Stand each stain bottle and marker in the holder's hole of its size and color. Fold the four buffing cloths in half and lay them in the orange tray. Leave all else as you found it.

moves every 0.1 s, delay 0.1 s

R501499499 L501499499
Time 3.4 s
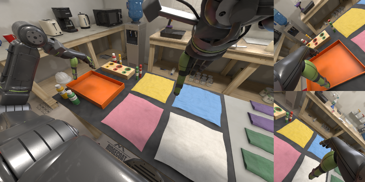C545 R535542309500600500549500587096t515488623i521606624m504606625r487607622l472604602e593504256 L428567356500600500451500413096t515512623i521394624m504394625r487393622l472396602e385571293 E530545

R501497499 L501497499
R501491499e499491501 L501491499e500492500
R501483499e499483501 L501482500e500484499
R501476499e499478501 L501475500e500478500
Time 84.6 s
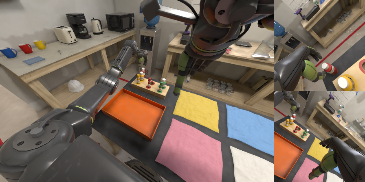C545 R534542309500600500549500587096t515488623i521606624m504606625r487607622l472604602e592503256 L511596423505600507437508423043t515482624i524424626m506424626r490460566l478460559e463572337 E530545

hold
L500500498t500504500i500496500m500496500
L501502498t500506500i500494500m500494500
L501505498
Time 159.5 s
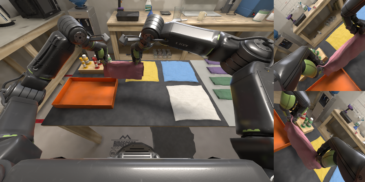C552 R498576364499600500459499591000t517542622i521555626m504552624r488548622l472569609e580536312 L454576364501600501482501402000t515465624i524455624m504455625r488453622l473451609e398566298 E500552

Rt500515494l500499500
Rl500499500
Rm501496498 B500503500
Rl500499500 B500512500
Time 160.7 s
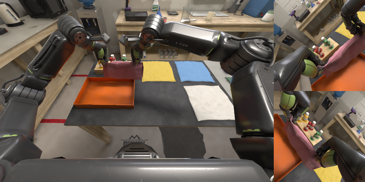C552 R499576364500600500459499591000t518542623i522555626m504551624r488548622l472566609e580536312 L454576364501600501482502402000t515465624i524455624m504455625r488453622l473451609e399566298 E500552

Rl500499500 B500542500
Rt500516493 B500532501
Rl500499500 B500520501
Rl500499500 B500508500
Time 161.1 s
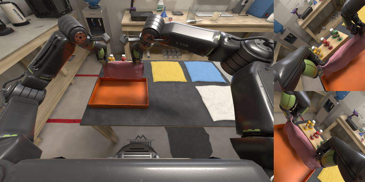C552 R499576364500600500459500591000t518542623i523555626m504551624r488547622l473565609e582536312 L455576364501600501482502402000t515465624i524455624m504455625r488453622l473451609e400566298 E500552

hold
Rl500499500
Rl500499500
L497499499500499500500
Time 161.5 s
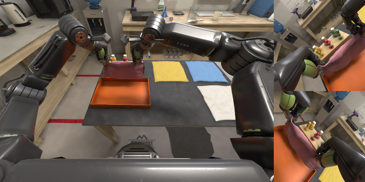C552 R499576364499600500459499591000t518542623i523555626m504551624r488547622l472564609e580536311 L455576364500600501482501402000t515465624i524455624m504455625r488453622l473451609e398566298 E500552

Rl500499500
Rl500499500
Rl500498500
hold
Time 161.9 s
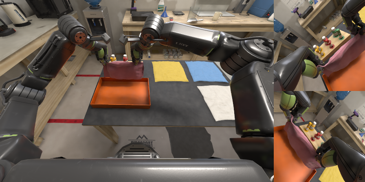C552 R498576364499600500459499591000t518542623i523555626m504551624r488547622l472563609e580536312 L454576364500600501483501401000t515465624i524455624m504455625r488453622l473451609e398566298 E500552

hold
R501500498l501498500 L500500499
R500502498 L500502498
R500505498 L500505497
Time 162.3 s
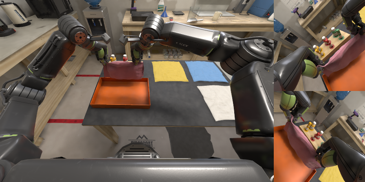C552 R498576364499600500459499591000t518542623i523555626m504551624r488547622l472561609e580536312 L454576364500600501483501401000t515465624i524455624m504455625r488453622l473451609e398566298 E500552

R500507497l500499500 L500507497500501500500
R501509496 L500509497
R501511496l500499500 L500510496
R501512496l500498500 L500512496
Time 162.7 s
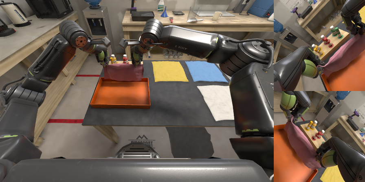C552 R498579363499600500459499591000t518542623i523555626m504551624r488547622l472560609e580538312 L454579363500600501482501402000t515465624i524455624m504455625r488453622l473451609e397568296 E500552

R501512496 L501513497
R501512497 L501512498
R500512498l500498499 L500512498500501500500
R500512497500501500500 L500512497
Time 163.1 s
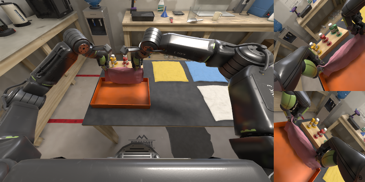C552 R498585362499600500459499591000t518542623i523555626m504551624r488547622l472558609e581540312 L454585362500600501482501402000t515465624i524455624m504455625r488453622l473451609e396571294 E500552

R500512495 L500512496
R501511494 L501511494
R501509492 L501509492
R501508490 L501508490
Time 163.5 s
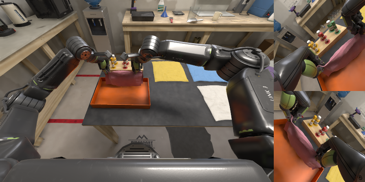C552 R498591360500600500460500592000t518542623i523555626m504551624r488547622l472556608e581543312 L454591361501600501481501402000t515465624i524455624m504455625r488453622l473451609e395574292 E500552

R501508489 L501508489
R501508489 L500508489
R501508489501500501500 L500508489501500500500
R501508489502500501500 L501508489502500500500
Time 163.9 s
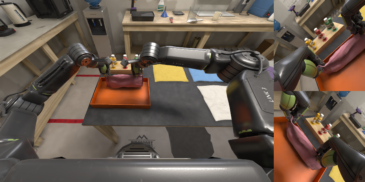C552 R498595356499600500460499592000t518542623i523555626m504551624r488547622l472556608e582545312 L454595357501600501481502402000t515465624i524455624m504455625r488453622l473451609e393576289 E500552

R501508489502500500500 L501507489
R500508489 L501508489502500500500
R500508489502500500500 L500508489
R501508489 L500508489502500500500
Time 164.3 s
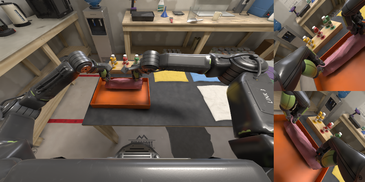C552 R498599352499600503460497592000t518542623i523555626m504551624r488547622l472556608e584547311 L454599352501600504482504402000t515465624i524455624m504455625r488453622l473451609e390579285 E500552

R501507489502500500500m500496498 L501508489502500500500
R501507489502500500500 L501508488502500500500
R501508488502500500500 L500508489502500500500
R501509488502500500500 L501508489502500500500
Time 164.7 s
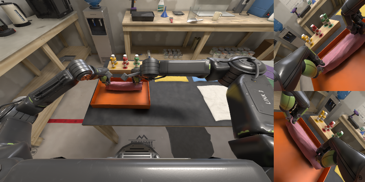C552 R498602348499600506460494591000t518542623i523555626m504551624r488547622l472556608e585549311 L454603348501600507482507402000t515465624i524455624m504455625r488453622l473451609e388580281 E500552

R501508489503500500500 L501508488502500500500
R501507489 L500507488502500500500
R501507488502500500500 L501507488502500500500
R500507488503500500500 L501507488503500500500
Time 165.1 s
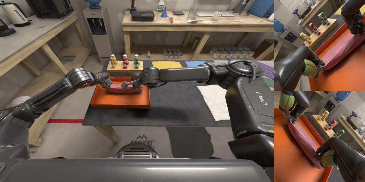C552 R498606344499600509460491591000t518542623i523555626m504551624r488547622l472556608e585552311 L454606344501599510482510402000t515465624i524455624m504455625r488453622l473451609e385582277 E500552

R500507488 L500507488503500500500
R500507488502500500500 L500507488502500500500
R501507487502500500500 L501507488502500500500
R501507487503500500500 L501506488503500500500
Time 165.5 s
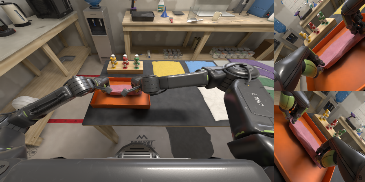C552 R498610339499599513460488591000t518542623i523555626m504551624r488547622l472556608e585555311 L454610339501599514482514403000t515465624i524455624m504455625r488453622l473451609e383583272 E500552

R501506488503500500500 L501505487
R501504489 L500504489502500500500
R501503491501500500500 L500503491
R501502493501500500500 L501502493501500500500
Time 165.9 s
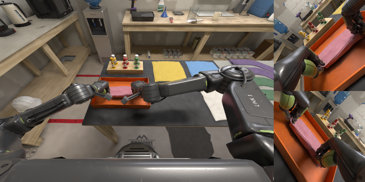C552 R498613334499599517460485590000t518542623i523555626m504551624r488547622l472556608e585558311 L454613334501598518482518403000t515465624i524455624m504455625r488453622l473451609e381584267 E500552

R501501496 L501501495
hold
hold
R500499499
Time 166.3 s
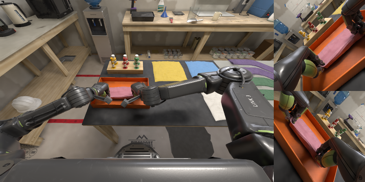C552 R498613333499598517460484590000t518542623i523555626m504550624r488547622l472556608e585559311 L454614332501598518482518403000t515465624i524455624m504455625r488453622l473451609e381585266 E500552

hold
R501499499
Rt500515494l500501501 Lt502481493i495508496m501504497
Rt499507497i498494497m500503500r499507501l500505501 Lt501489496i496502499m500496499r499493500l498494501
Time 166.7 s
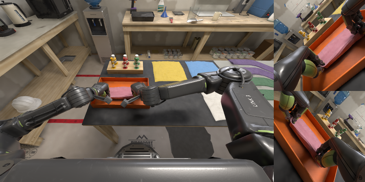C552 R498613332499599517460484590000t518542623i523555626m504550624r488547622l472556608e584559311 L454614332501598518482518403000t515465624i524455624m504455625r488453622l473451609e381585266 E500552

R501499498t498492501i498507499m500513501r499518502l499509501 Lt501502500i498488502m500489500r499484501l498483501
Rt497482502i499514500m500514501r500519500l500511500 Lt502511501i500479502m500478501r499481500l499481501
Rt498480502i499515500m500516501 Lt502513501i500476501m501480501r501487500l501484499
Rt499487501r501508498l501508500 Lr501491499
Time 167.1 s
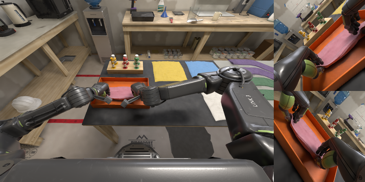C552 R498613332499599517460484590017t515532624i521564626m504563625r487564623l472566609e585559311 L454614332501598518482518403015t515470624i521441627m504439625r487437622l471434611e381585266 E500552

Rt500495500i500504500m500505500r500505499 Lt500504500i500492499m500495500r501494500l501495499
Li500499500r500496500
Ri500499500 Li500501500
hold
Rt500501500 L501499498
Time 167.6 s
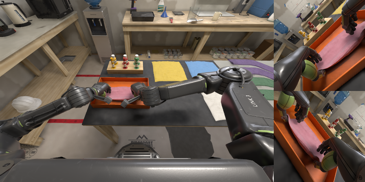C552 R498613332499599517460484590032t515523624i521570626m504570625r487570621l472572610e585559311 L454614332501598518482518403032t515477624i521430626m504430626r488430622l472428609e381585266 E500552

R501498498
R501498497 L501498497
R500498497 L501498496
R500498496 L500498496
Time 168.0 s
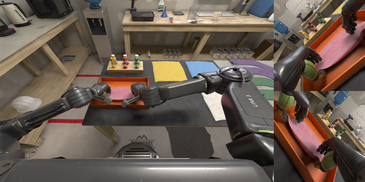C552 R498613332499599517460484590031t515524624i521570626m504570625r487570621l472572610e585558311 L454613332501598518482518403032t515477624i521430626m504430626r488430622l472427609e381584266 E500552

R501498496 L500498497
R501498497 L501498497
L501498497
R501499498 L501498498
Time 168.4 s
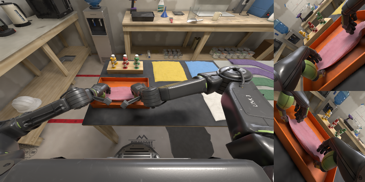C552 R498613331499598517460484590031t515524624i521570626m504570625r487570621l472572610e584558311 L454613331501598518482518403032t515477624i521430626m504430626r488430622l472427609e380584266 E500552

hold
hold
hold
R501497499 L501497499
R501494498 L501494498e498494503
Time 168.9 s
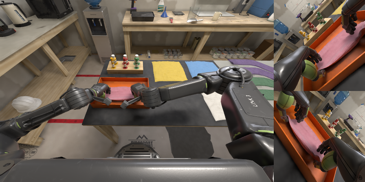C552 R498613330499599517460484590031t515524624i521570626m504570625r487570621l472572610e584558311 L454613330501598518482518403032t515477624i521430626m504430626r488430622l472427609e380584266 E500552

R501490498499500500500 L500490498499500500500e498493504
R501486497 L500486497498500500500
R501482497498500500500 L500482496498500500500
R502480497497500500500 L500479497497500501500
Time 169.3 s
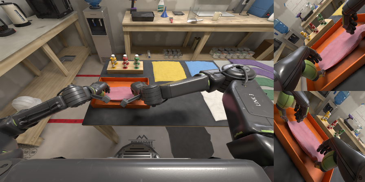C552 R498608330499599516460485590031t515524624i521570626m504570625r487570621l472572610e585556311 L454608330501599516482516403032t515477624i521430626m504430626r488430622l472427609e380582267 E500552

R502479501497500500500 L500479502497500501500
R502479506497500500500 L501479506497500500500
R501481511497500500500 L501480510497500500500
R501483513497500500500 L501483513497500500500
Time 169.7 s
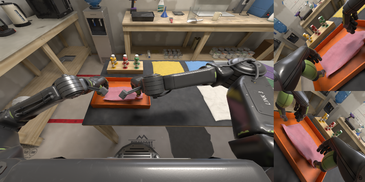C552 R499600331499599511460490591031t515524624i521570626m504570625r487570621l472572610e586550311 L453600331501599512482512402032t515477624i521430626m504430626r488430622l472427609e381579272 E500552

R501483514497500500500 L501483515497500500500
R501483514497500500500 L500483515497500500500
R500483515497500500500 L501483514497500500500
R500484515498500500500 L501484514497500500500
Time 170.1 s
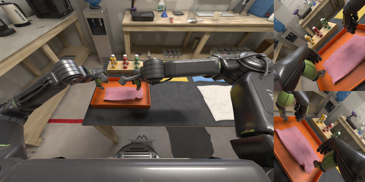C552 R499593337499600506460494591031t515524624i521570626m504570625r487570621l472572610e586546310 L453593337501600507482507402032t515477624i521430626m504430626r488430622l472427609e384577279 E500552

R501484514498500501500 L501483514498500500500
R501484514497500501500 L501483514498500500500
R501486512 L501486512498500500500
R501488509499499500500 L501488509498500500500
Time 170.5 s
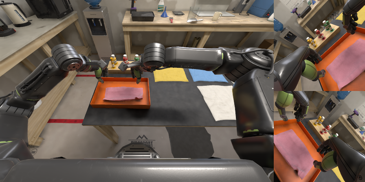C552 R499586344499600502460498592031t515524624i521570626m504570625r487570621l472572610e586542310 L454587344501600503482503402032t515477624i521430626m504430626r488430622l472427609e388574285 E500552

R501492506499500500500 L500491506
R501494504499500500500 L500494504
L501497501
hold
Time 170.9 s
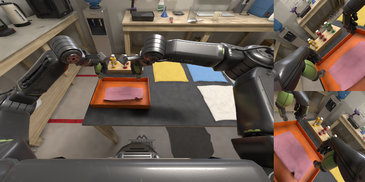C552 R499583346499600500460499591031t515524624i521570626m504570625r487570621l472572610e585540310 L453584346501600502482502402032t515477624i521430626m504430626r488430622l472427609e390572288 E500552

hold
B500499500
B500493500
R501499499 B500481500
B500467500
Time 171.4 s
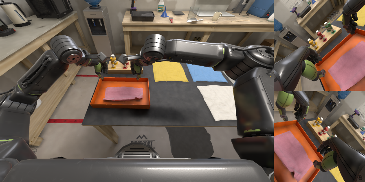C552 R499583346499600500459499591031t515524624i521570626m504570625r487570621l472572610e588541310 L454584346502600502482502402032t515477624i521430626m504430626r488430622l472427609e393572288 E500552

B500454500
L506498500500500501500 B500445500
B500440500
L500499499 B500440500
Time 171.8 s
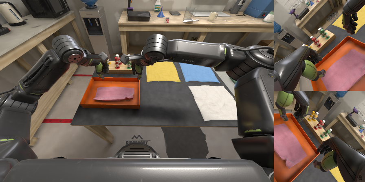C552 R500583346499600500460499591031t515524624i521570626m504570625r487570621l472572610e587541310 L455584346501600502482502402032t515477624i521430626m504430626r488430622l472427609e392572289 E500552

B500442500
B500448500
B500458500
B500468500
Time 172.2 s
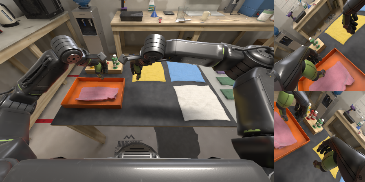C552 R498583346499600500459499591031t515524624i521570626m504570625r487570621l472572610e584541310 L453584346501600502482502402032t515477624i521430626m504430626r488430622l472427609e389572288 E500552

L497499499 B500481500
hold
hold
hold
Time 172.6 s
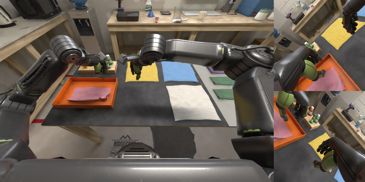C552 R498583346498600500459499591031t515524624i521570626m504570625r487570621l472572610e583540311 L453583346501600502482502402032t515477624i521430626m504430626r488430622l472427609e388572288 E500552

hold
hold
hold
hold
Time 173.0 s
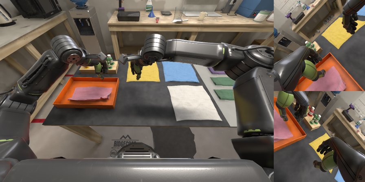C552 R499583346499600500460499591031t515524624i521570626m504570625r487570621l472572610e586540310 L454584346501600501482502402032t515477624i521430626m504430626r488430622l472427609e390572288 E500552

hold
hold
R503500502t500490500i500510500m500509500r500509500l500510500 L503500502t500509500i500491500m500491500r500491500l500491500
R507501506500501500500t500482500i500518500m500518500r500515501l501515500 L507501506t500517500i500483500m500482500r500483500l500483500
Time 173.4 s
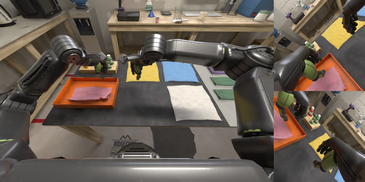C552 R499583346499600500460499591031t515524624i521570626m504570625r487570621l472572610e585541310 L453584346501600502482502402032t515477624i521430626m504430626r488430622l472427609e390572288 E500552

R512503512500502500500m500516500r500515500 L512503512r500486500
R515505517500503500500r500510500 L516504516500501500500r500491499
R519507523500504500500l500504499 L520506522
R523508527500505500500 L523508527r500498500
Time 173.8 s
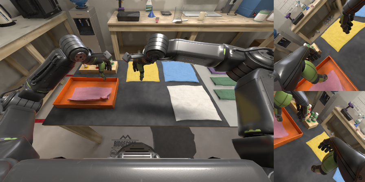C552 R503585351499600500462499592065t515507624i521587626m504587625r487586622l473587610e587542310 L458585352501600501481501402064t515492624i521414626m504413626r488414622l472411609e394573292 E500552

R525508529501505501500 L524508528501501500500
R525507529501504501500 L524508528
R524508528500504500500 L525508528500501500500
R524508529500505500500 L525508528
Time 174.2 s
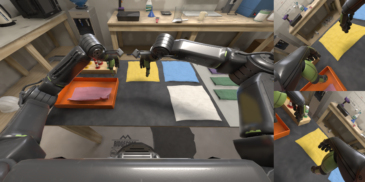C552 R513589364499600500468499595067t515506624i521587626m504587625r487588622l473590609e591545308 L467589364501600501480501402066t515494624i521413626m504412626r488412622l472410609e405574300 E500552

R524508529501505500500 L524508528501501500500
R524508529501505500500 L524509528
R522510528501504500500 L522510528
R520513529501504500500 L520512529501501500500
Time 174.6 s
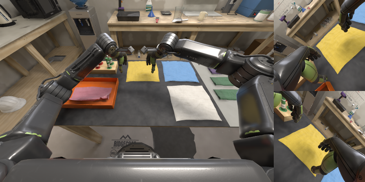C552 R523593377499600500475499597067t515506624i521587626m504587625r487588622l473590609e592547307 L478594376501600501479501402066t515494624i521413626m504412626r488412622l472410609e417573306 E500552

R516517528500503500500 L516517528
R512522527500502500500 L512521527
R508526526 L508526526
R505527523501501500500 L505527524
